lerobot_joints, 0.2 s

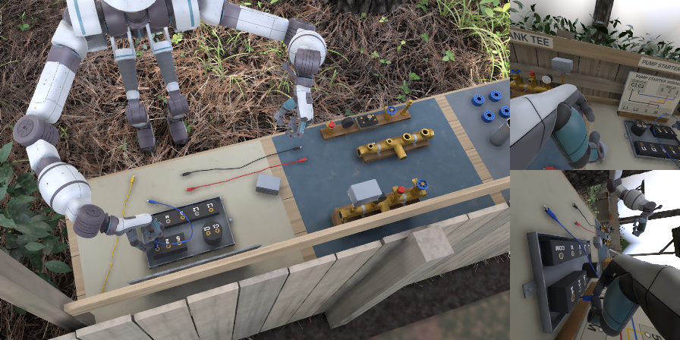R joints 112 34 -63 62 119 -61 -116, 1001 -121 105, 65 37 -66, -42 90 9, 0, tips 24 43 133, 27 68 136, 9 56 79. L joints 87 67 -19 105 81 -73 58, 772 397 288, 20 -64 -75, -96 -30 0, 12, tips 24 -35 133, 26 -81 135, 9 -55 93. Torso joints 273. Base. Camera 1549 -33 1701, -41 18 -89, 29 96 6
{"right_j1.pos": 111.6, "right_j2.pos": 33.5, "right_j3.pos": -62.9, "right_j4.pos": 62.2, "right_j5.pos": 119.2, "right_j6.pos": -60.8, "right_j7.pos": -115.5, "right_grip.pos": 0, "right_thumb_x.pos": 24.4, "right_thumb_y.pos": 43.3, "right_thumb_z.pos": 133.3, "right_index_x.pos": 27.4, "right_index_y.pos": 68.3, "right_index_z.pos": 136.1, "right_middle_x.pos": 8.6, "right_middle_y.pos": 55.8, "right_middle_z.pos": 79.2, "left_j1.pos": 87.3, "left_j2.pos": 66.7, "left_j3.pos": -18.7, "left_j4.pos": 104.8, "left_j5.pos": 81.0, "left_j6.pos": -73.0, "left_j7.pos": 57.8, "left_grip.pos": 10, "left_thumb_x.pos": 24.1, "left_thumb_y.pos": -35.3, "left_thumb_z.pos": 133.4, "left_index_x.pos": 26.0, "left_index_y.pos": -80.8, "left_index_z.pos": 135.1, "left_middle_x.pos": 8.6, "left_middle_y.pos": -54.5, "left_middle_z.pos": 93.0, "t1.pos": 273.5, "forward.pos": 0.0, "left.pos": 0.0, "turn_left.pos": 0.0}

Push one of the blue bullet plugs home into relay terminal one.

{"right_j1.pos": 110.0, "right_j2.pos": 33.4, "right_j3.pos": -61.6, "right_j4.pos": 61.8, "right_j5.pos": 120.1, "right_j6.pos": -60.3, "right_j7.pos": -117.1, "right_grip.pos": 0, "right_thumb_x.pos": 24.6, "right_thumb_y.pos": 47.7, "right_thumb_z.pos": 131.1, "right_index_x.pos": 28.2, "right_index_y.pos": 63.6, "right_index_z.pos": 133.9, "right_middle_x.pos": 8.6, "right_middle_y.pos": 55.8, "right_middle_z.pos": 79.8, "left_j1.pos": 87.2, "left_j2.pos": 66.7, "left_j3.pos": -18.7, "left_j4.pos": 104.9, "left_j5.pos": 81.0, "left_j6.pos": -73.0, "left_j7.pos": 57.8, "left_grip.pos": 10, "left_thumb_x.pos": 24.4, "left_thumb_y.pos": -35.3, "left_thumb_z.pos": 133.2, "left_index_x.pos": 25.9, "left_index_y.pos": -81.0, "left_index_z.pos": 134.8, "left_middle_x.pos": 7.8, "left_middle_y.pos": -54.5, "left_middle_z.pos": 93.2, "t1.pos": 273.4, "forward.pos": 0.0, "left.pos": -0.2, "turn_left.pos": 0.0}
